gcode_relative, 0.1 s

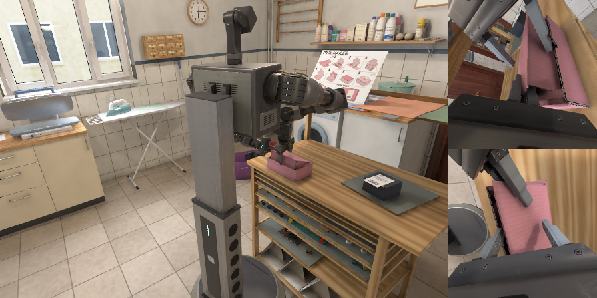R 408 -35 959, 40 19 -90, 91 -17 37, 80. L 433 18 955, 36 -89 -29, -34 16 -93, 7. Base. Camera -793 -772 1609, 64 66 -40, 70 -71 -6

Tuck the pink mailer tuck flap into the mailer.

T1 G91 G1 X0.2 Y0.0 Z-0.3 A0.0 B0.0 C0.0 S79.7
T2 G91 G1 X0.0 Y0.0 Z0.0 A0.0 B0.0 C0.0 S0.0
